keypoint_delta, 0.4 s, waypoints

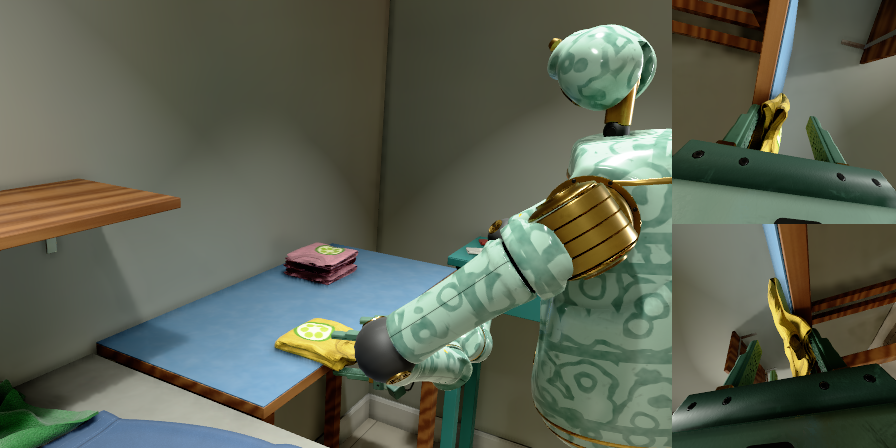R 83 546 1188, -98 8 18, 7 100 -4, 64. L 26 543 1106, -95 8 32, -7 -100 4, 64. Base. Camera 566, 1 25 97, 100 -4 0

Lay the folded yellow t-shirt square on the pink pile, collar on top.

R495497503502513499500489500 L499500502500510499498487499 B500500500
